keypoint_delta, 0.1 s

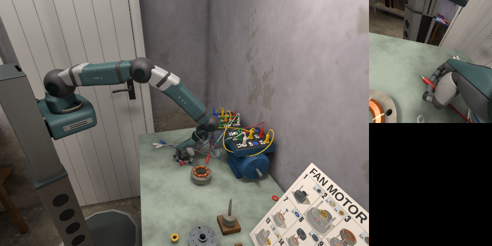R -25 661 790, -6 96 -29, -90 7 43, 1, tips 18 35 105, 18 59 107, 7 43 67. Base. Camera 657, -2 49 87, 100 3 0

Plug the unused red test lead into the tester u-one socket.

R501506517473492485482490483t500502500i500499500m500501499 B500500500
